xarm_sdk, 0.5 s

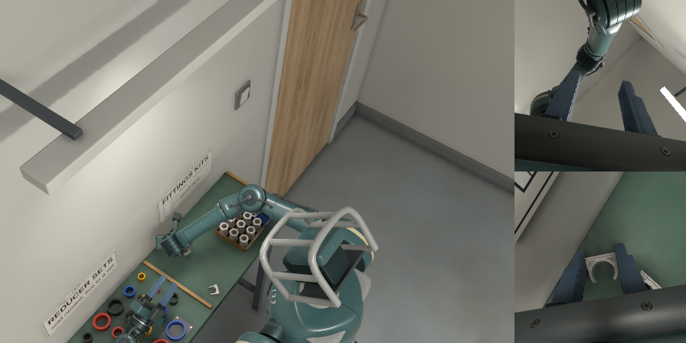R 602 -98 32, 40 -46 -80, -75 -66 0, 33. L 445 110 199, -1 -94 34, 47 29 83, 45. Base. Camera -111 683 1764, 29 -55 -78, -83 -55 8
right.set_servo_cartesian([601.6, -98.2, 31.6, 179.8, -37.3, -48.5])
right.set_gripper_position(256)
left.set_servo_cartesian([445.1, 109.6, 199.3, 68.0, 26.4, -10.6])
left.set_gripper_position(347)
base.move(0.0, 0.0, 0.0)

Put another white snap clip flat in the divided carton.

right.set_servo_cartesian([569.5, -137.8, 98.2, 184.2, -26.7, -52.7])
right.set_gripper_position(225)
left.set_servo_cartesian([444.7, 110.0, 199.5, 68.0, 26.3, -10.6])
base.move(-0.1, -0.1, 0.0)
